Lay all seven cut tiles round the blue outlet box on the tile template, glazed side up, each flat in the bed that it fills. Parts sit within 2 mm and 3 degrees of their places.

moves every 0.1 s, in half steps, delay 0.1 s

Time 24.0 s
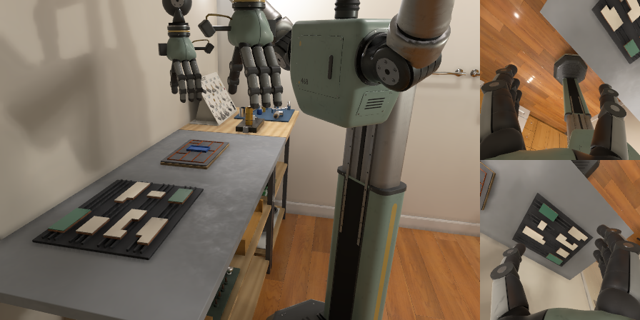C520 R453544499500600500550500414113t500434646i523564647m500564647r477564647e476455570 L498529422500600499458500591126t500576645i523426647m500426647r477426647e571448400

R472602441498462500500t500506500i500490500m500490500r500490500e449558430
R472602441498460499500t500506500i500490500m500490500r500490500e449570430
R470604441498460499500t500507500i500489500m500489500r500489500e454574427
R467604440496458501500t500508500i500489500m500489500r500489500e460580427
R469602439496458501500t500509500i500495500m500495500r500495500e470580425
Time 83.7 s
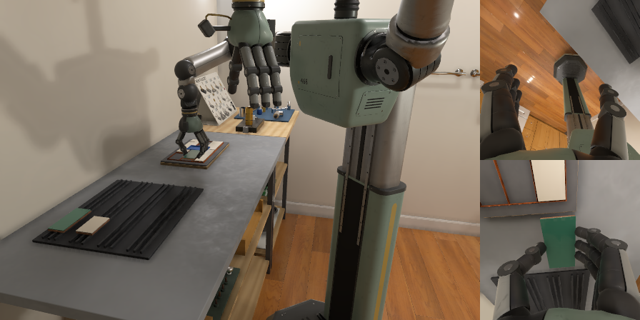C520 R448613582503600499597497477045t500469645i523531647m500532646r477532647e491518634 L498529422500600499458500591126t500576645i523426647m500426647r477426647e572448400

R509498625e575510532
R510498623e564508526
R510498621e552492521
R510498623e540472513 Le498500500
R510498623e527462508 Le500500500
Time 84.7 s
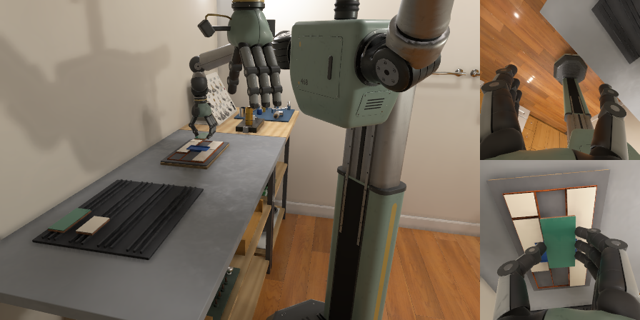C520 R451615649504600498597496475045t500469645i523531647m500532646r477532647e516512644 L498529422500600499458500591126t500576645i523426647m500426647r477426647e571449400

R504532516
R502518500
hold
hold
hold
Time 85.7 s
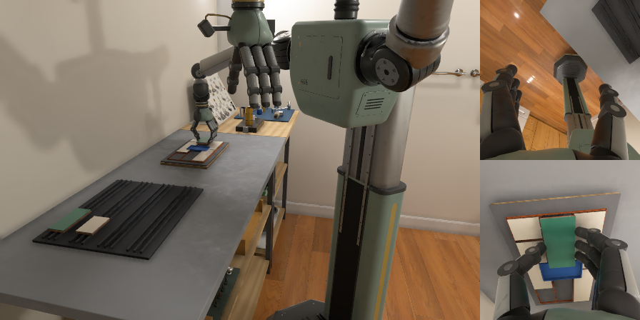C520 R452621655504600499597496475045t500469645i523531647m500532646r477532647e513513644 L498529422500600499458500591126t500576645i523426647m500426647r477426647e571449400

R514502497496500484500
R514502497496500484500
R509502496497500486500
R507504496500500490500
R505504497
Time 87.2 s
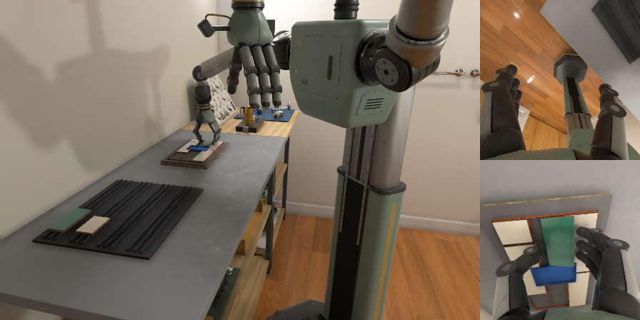C520 R455623654504600500597496475052t500465645i523535647m500535647r477535647e515512644 L498529422500600499458500591126t500576645i523426647m500426647r477426647e572449400

R484498504
R482498504
R484498504
R487498505
R492498502
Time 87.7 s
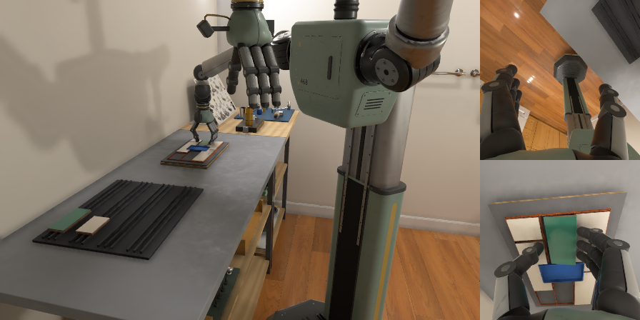C520 R451623655500600500597500475053t500464645i523535647m500535647r477535647e514512644 L497529422500600499458500591126t500576645i523426647m500426647r477426647e571449400

hold
hold
R502498500
hold
R502488500t500496500i500503500m500503500r500503500
R501472498t500495500i500505500m500505500r500505500
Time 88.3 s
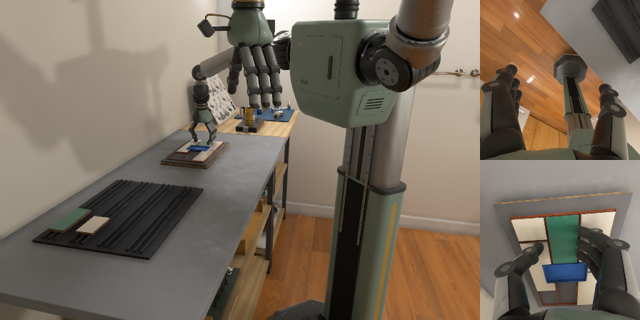C520 R450623656500600500597500475054t500464645i523535647m500535647r477535647e513513644 L497529422500600499458500591126t500576645i523426647m500426647r477426647e571449400

R497458480t500495500i500505500m500505500
R486452450
R476460422e492508500
R469478401e471516490
R463490387e455516484
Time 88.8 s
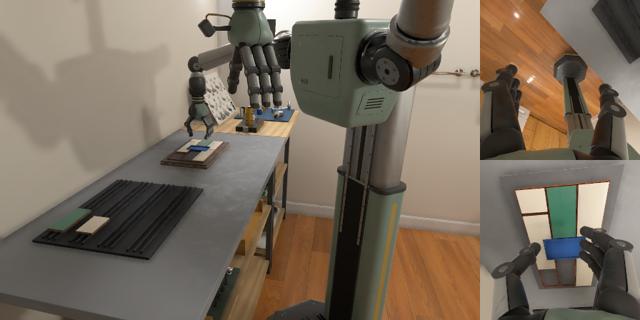C520 R446613643499600500597501475064t500459645i523540647m500540647r477540647e514512644 L498529422500600499458500591126t500576645i523426647m500426647r477426647e571448400

R464498383500500498500
R463498383
R465498387 L504498499
R465498387
R465498385500498498500
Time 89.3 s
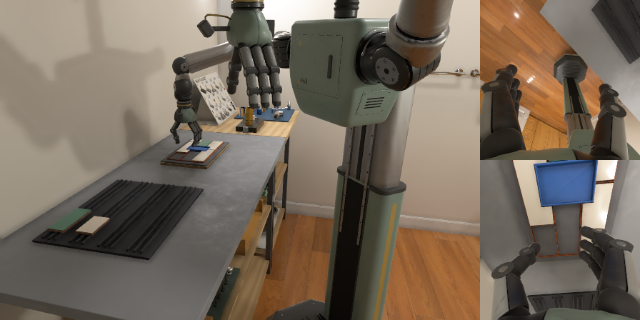C520 R435613612500600500597500475064t500458645i523540647m500540647r477540647e501516639 L497529422500600499458500591126t500576645i523426647m500426647r477426647e571448400

R463498387
R463500383
R463498385
R465498385
R465498387e425500427
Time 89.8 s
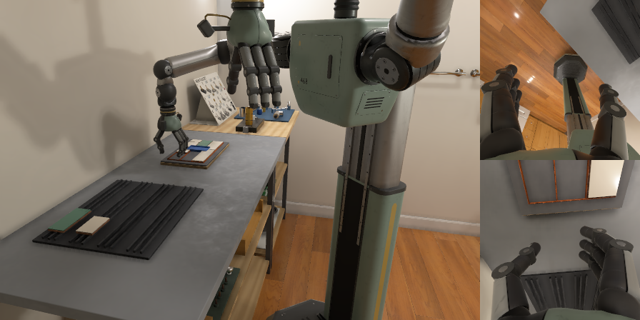C520 R425613581501600500597499476064t500458645i523540647m500540647r477540647e481521626 L497529422500600499458500591126t500576645i523426647m500426647r477426647e571448400

R464498383e423482415
R463496387500500500500e425470407
R465498385e431462397 Le494498501
R463498387e440462391 Le497500503
R464498391500498500500e450480391
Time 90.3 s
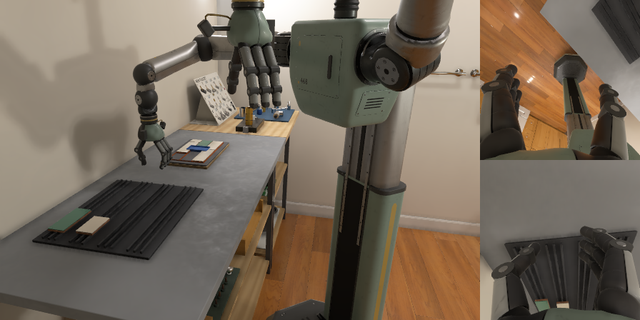C520 R415613550502600500597498476064t500458645i523540647m500540647r477540647e461516602 L497529422500600499458500591126t500576645i523426647m500426647r477426647e572448400

R468500399e461498394
R476506413e471508410
R481510435
R491516461
R496514482
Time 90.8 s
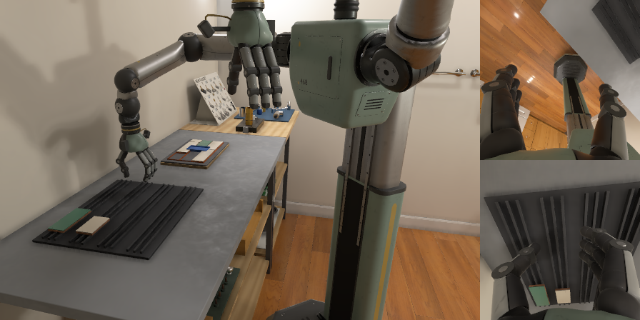C520 R407615526503600500597497476064t500458645i523540647m500540647r477540647e452515577 L497529421500600499458500591126t500576645i523426647m500426647r477426647e572448400

R501508496
hold
hold
hold
B502502500
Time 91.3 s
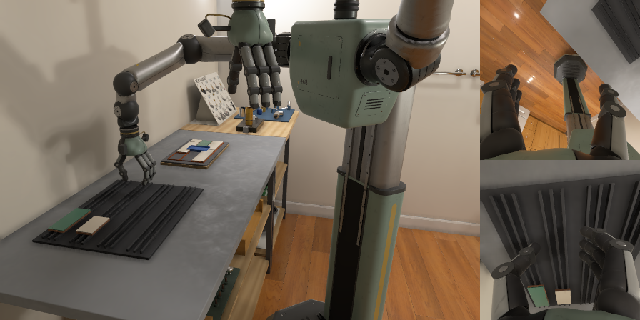C520 R407617525502600500597498477064t500458645i523540647m500540647r477540647e452516574 L498529422500600499458500591126t500576645i523426647m500426647r477426647e572448400

B508509500
B517520500
B525530500
B532538500
B537543500
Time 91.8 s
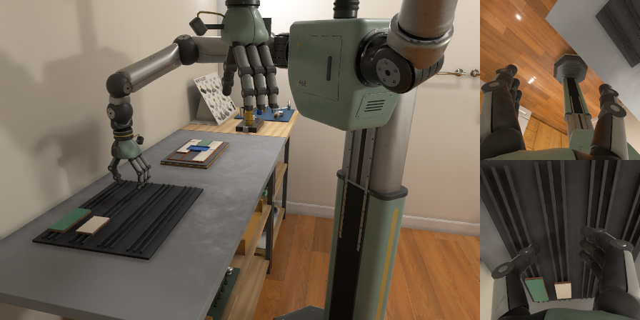C520 R403617514502600499597498476064t500458645i523540647m500540647r477540647e449516564 L494529411500600499458501591126t500576645i523426647m500426647r477426647e569448391

B540546500
B541547500
B539546500
B536543500
B531537500
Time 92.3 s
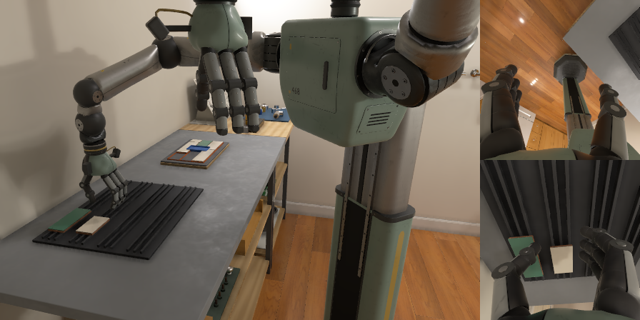C520 R394617481502600500597498477064t500458645i523540647m500540647r477540647e440516534 L485529378500600499458500591126t500576645i523426647m500426647r477426647e560448360

B525529500
B517520500
B508510500
hold
hold
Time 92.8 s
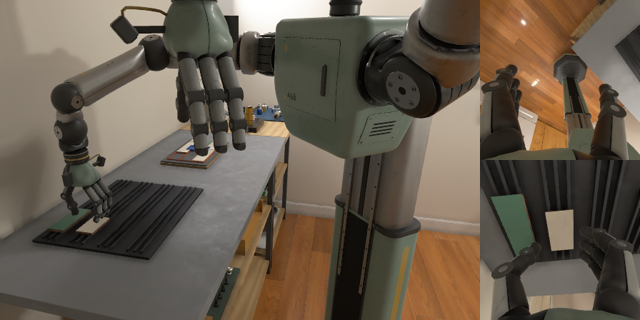C520 R390617466502600500597498477064t500458645i523540647m500540647r477540647e435516517 L481529362500600500458500591126t500576645i523426647m500426647r477426647e556448342

hold
hold
hold
hold
hold
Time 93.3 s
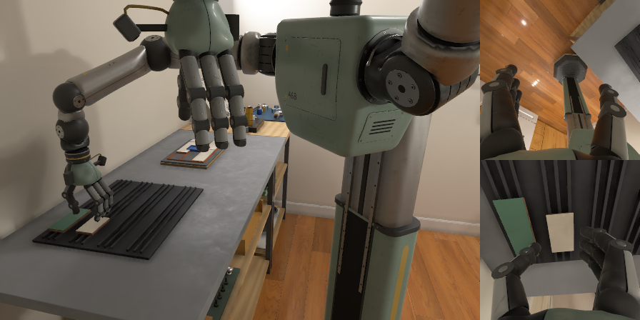C520 R390617467502600500597498477064t500458645i523540647m500540647r477540647e435516516 L481529363500600500458500591126t500576645i523426647m500426647r477426647e555448342

hold
hold
R505506503t500501500i500499500m500499500r500499500
R507518503t500503500
R507528504t500507500i500496500m500496500r500496500
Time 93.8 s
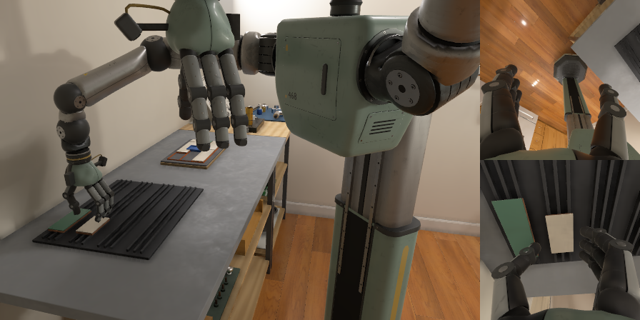C520 R390618467502600500597498477063t500459645i523540647m500540647r477540647e435516517 L481529364500600499458500591126t500576645i523426647m500426647r477426647e555448342

R505532505498498500500t500503500i500497500m500497500r500497500
R505528503t500502500i500499500m500499500r500499500
R504522501t500506499i500496499m500496499r500496499
R504512501500500500500t500503500i500497500m500497500
R502506501t500505500i500495500m500495500r500495500
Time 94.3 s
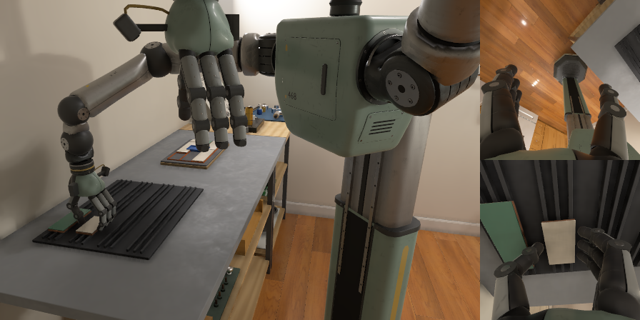C520 R391626468502600499597497477053t500465644i523536646m500536646r477535647e435521517 L481529364500600499458500591126t500576645i523426647m500426647r477426647e555448342

R502500501t500504500i500495500m500495500r500495500
Rt500504500i500495500m500495500r500495500
Ri500499500m500499500r500499500
Rt500512497i500495499m500495499r500495499
R502496501t500520494i500491498m500491498r500491498
R502480501
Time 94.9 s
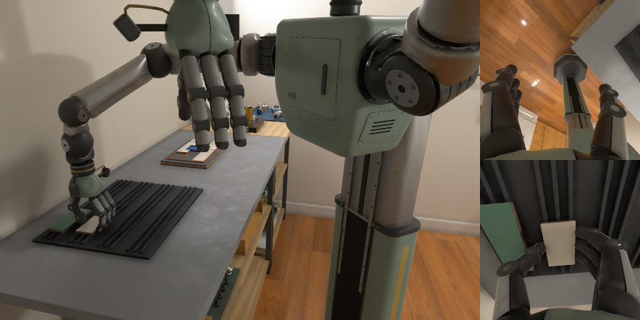C520 R391626468503600499597497477046t500468644i523532647m500532646r477532647e435521517 L481529364500600499458500591126t500576645i523426647m500426647r477426647e555448342

R503460503t500518495i500490498m500490498r500490498
R510442524t500517496m500491498
R516434550t500516496i500491498r500491498
R524450585t500515496
R529474608t500515497m500492499
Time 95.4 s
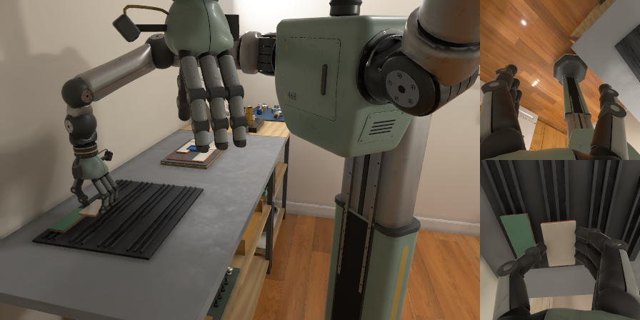C520 R393614475502600499597498477045t500469644i523531646m500531646r477531646e437515525 L481529363500600500458500591126t500576645i523426647m500426647r477426647e555448342

R532490620i500492499
R532496620r500492499e546492590
R534498617
R534498617500502500500t500514497m500493499
R534498617t500513497
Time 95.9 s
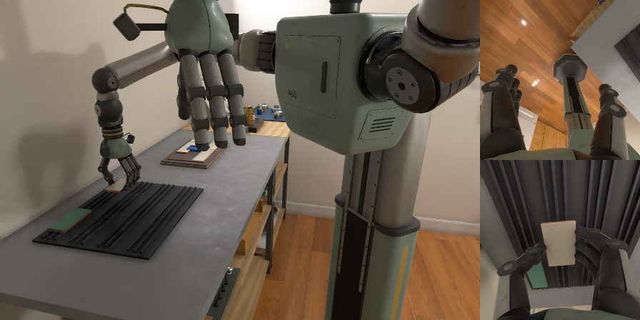C520 R401612508502600499597498477045t500469645i523532647m500532647r477531647e449513551 L481529364500600499458500591126t500576645i523426647m500426647r477426647e555448342

R534496619i500493499r500493499
R534496617
R531498616t500512497
R531498616502502500500
R533496615
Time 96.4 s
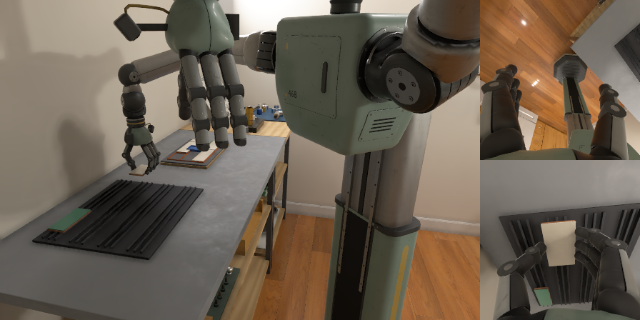C520 R409612541502600499597498476045t500469645i523532647m500532647r477532647e467515571 L481529364500600499458500591126t500576645i523426647m500426647r477426647e555448342

R533496615
R534498617e554516528
R533498615e547518524
R533498615e539514520
R531496616500502500500e532504513
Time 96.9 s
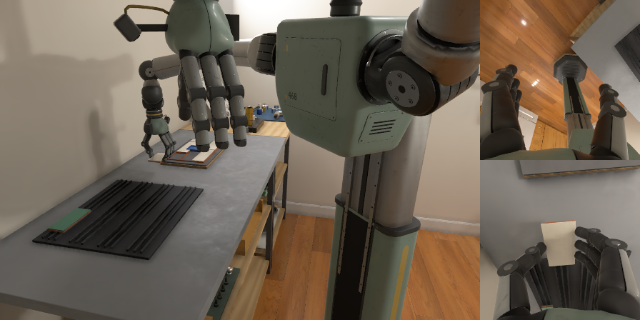C520 R417612573502600499597497476045t500469645i523532647m500532647r477532647e484519581 L481529364500600499458500591126t500576645i523426647m500426647r477426647e555448342

R531498616e521498510
R533500615e512494506
R532502612
R527512596
R521526573
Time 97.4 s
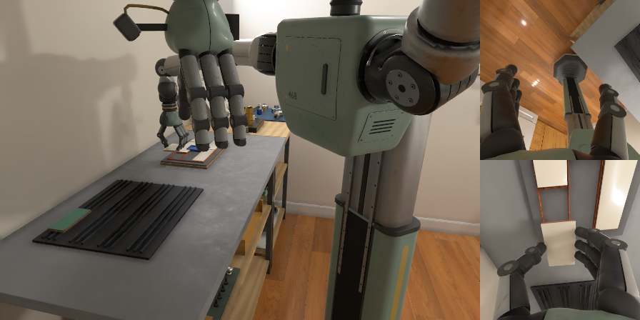C520 R425613605503600499597497475045t500469645i523532647m500532647r477532647e489519583 L481529364500600499458500591126t500576645i523426647m500426647r477426647e555448342

R514532542
R506530515
R502518501
hold
hold
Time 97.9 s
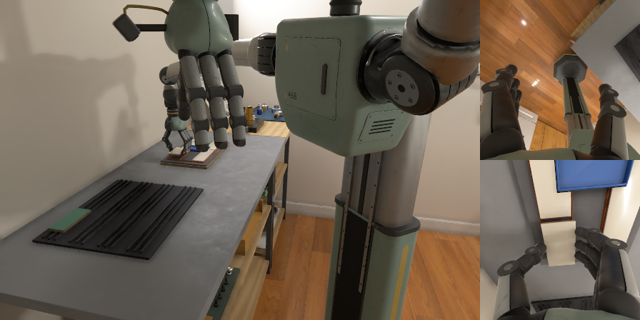C520 R427621613503600499597497475045t500469645i523532647m500532647r477532647e485520581 L481529364500600499458500591126t500576645i523426647m500426647r477426647e555448342

hold
hold
hold
hold
R501496496
hold
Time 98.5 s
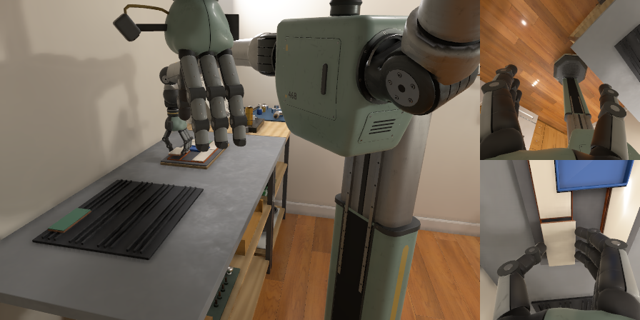C520 R427621613503600499597497475045t500469645i523532647m500532647r477532647e486520582 L481529364500600499458500591126t500576645i523426647m500426647r477426647e555448342

R503496497
hold
hold
R500498500
R498500500
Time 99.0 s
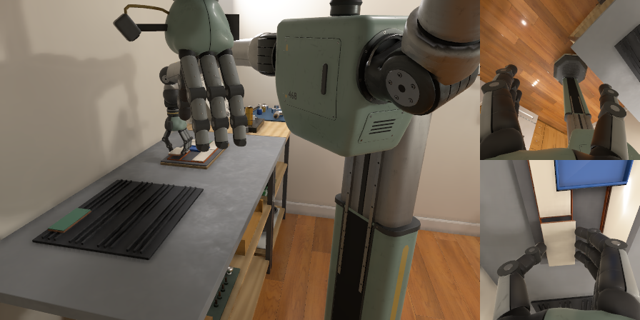C520 R427621612503600499597497475045t500469645i523532647m500532647r477532647e486519582 L481529364500600499458500591126t500576645i523426647m500426647r477426647e555448342

R500504500
R502506500
R502506501
R502506500t500509498i500495499m500495499r500495499
R504506499t500503500i500498500m500498500r500498500
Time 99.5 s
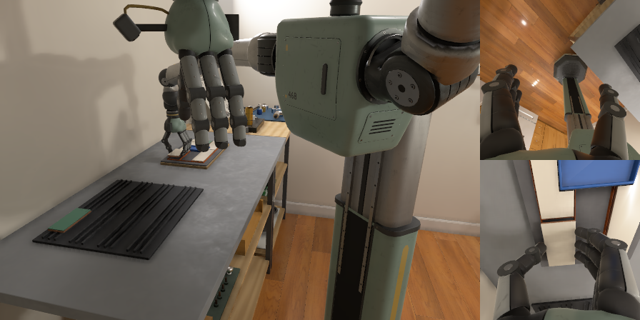C520 R426623613503600499597497475045t500469645i523532647m500532647r477532647e484520581 L481529364500600499458500591126t500576645i523426647m500426647r477426647e555448342

R504506499t500499500i500501500m500501500r500501500
R502504500
R501502498i500501500m500501500r500501500
R503500497t500499500i500501500m500501500r500501500
Rt500497500i500503500m500503500r500503500
